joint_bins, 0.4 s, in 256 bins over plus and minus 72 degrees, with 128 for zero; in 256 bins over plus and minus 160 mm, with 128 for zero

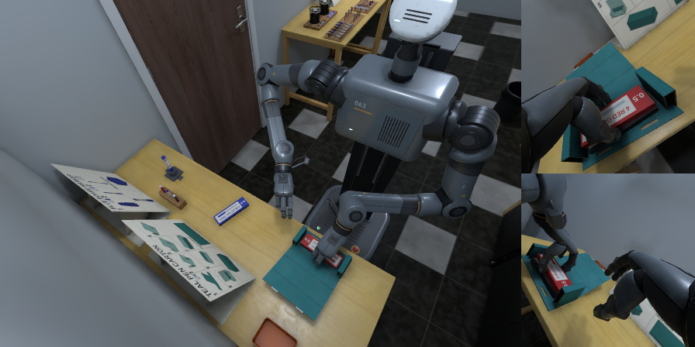R joints -21 72 -31 129 -54 -13 103, 411 -155 137, 42 28 -86, 75 43 50, 64, tips 16 6 124, 27 87 125, 6 87 125, -13 40 67. L joints 2 21 -53 113 -16 -72 58, 443 18 36, 2 -6 -100, -100 5 -3, 47, tips 16 -14 124, 26 -77 125, 6 -77 125, -14 -43 56. Torso joints 666. Base. Camera 784 109 1021, -41 -41 -81, -59 80 -10

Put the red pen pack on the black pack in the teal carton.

183 123 88 130 195 87 93 171 128 128 128 128 128 128 128 128 128 128 128 128 130 129 128 133 129 123 127 151 128 133 128 129 122 128 128 122 128 128 128 130 127 128 128 128
